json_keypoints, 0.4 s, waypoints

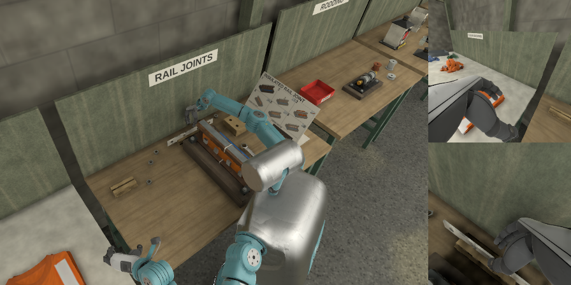R 702 -389 98, -12 26 -96, 93 -30 -20, 30, tips 15 24 124, 23 69 125, 6 69 125. L 448 422 302, 45 -54 -71, -77 -64 0, 72, tips 16 -3 124, 23 -90 126, 6 -90 126. Base. Camera 49 693 1329, 28 -61 -74, -87 -49 8
{"right": {"points": [717.2, -420.2, 213.0, 678.9, -381.0, 103.4, 725.7, -396.2, 93.1], "thumb": [14.7, 24.0, 124.0], "index": [23.4, 69.3, 125.1], "middle": [6.5, 69.1, 125.2]}, "left": {"points": [394.1, 487.5, 386.7, 413.1, 392.9, 302.0, 483.7, 451.8, 301.9], "thumb": [15.5, -3.1, 124.5], "index": [23.3, -90.4, 125.7], "middle": [6.2, -89.7, 125.8]}, "base": [0.0, 0.0, 0.000]}

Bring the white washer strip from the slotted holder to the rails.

{"right": {"points": [717.6, -422.1, 163.9, 679.2, -382.9, 54.2, 726.2, -398.1, 43.9], "thumb": [15.5, 23.8, 123.7], "index": [23.4, 69.6, 125.1], "middle": [6.4, 69.2, 125.8]}, "left": {"points": [394.0, 487.5, 386.7, 413.3, 393.0, 302.0, 483.4, 451.5, 301.9], "thumb": [15.9, -3.3, 124.5], "index": [23.4, -90.3, 125.7], "middle": [6.1, -90.7, 125.7]}}
